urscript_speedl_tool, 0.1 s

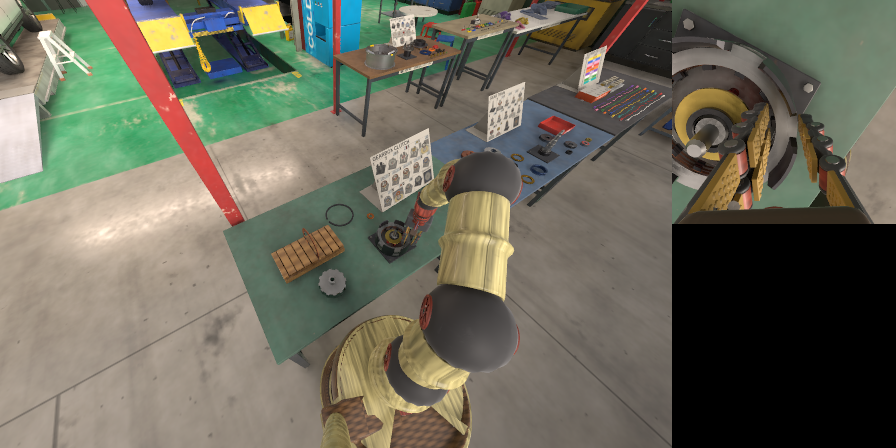R 331 863 536, 1 100 0, 89 -1 -46, 28. Base. Camera 935, 0 81 59, 100 0 0

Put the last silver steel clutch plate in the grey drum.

speedl(in_tool([0.000, 0.000, 0.000, 0.00, 0.00, 0.00]), a=5)
rq_move(183)
set_base([0.000, 0.000, 0.00])
